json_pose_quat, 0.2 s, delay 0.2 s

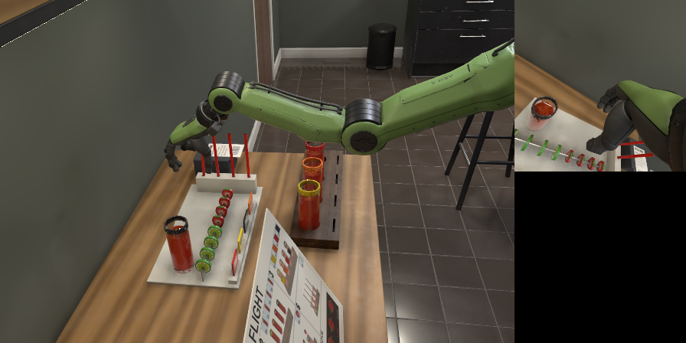R 718 -373 1072, -2 -10 -100, 93 -36 2, 62, tips 15 8 125, 24 85 125, 6 85 125, -10 41 66. Base. Camera 598 549 1644, -3 -84 -55, -100 7 -6
{"arm": {"position": [0.718, -0.373, 1.072], "rotation": [0.034, 0.822, 0.567, -0.036], "gripper": 0.062, "thumb": [0.015, 0.008, 0.125], "index": [0.024, 0.085, 0.125], "middle": [0.006, 0.085, 0.125], "ring": [-0.010, 0.041, 0.066]}, "base": [0.000, 0.000, 0.000]}

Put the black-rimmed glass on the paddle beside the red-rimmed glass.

{"arm": {"position": [0.717, -0.374, 1.073], "rotation": [0.034, 0.823, 0.566, -0.036], "gripper": 0.063, "thumb": [0.015, 0.007, 0.125], "index": [0.024, 0.086, 0.125], "middle": [0.006, 0.086, 0.125], "ring": [-0.010, 0.041, 0.065]}, "base": [0.011, 0.001, 0.123]}
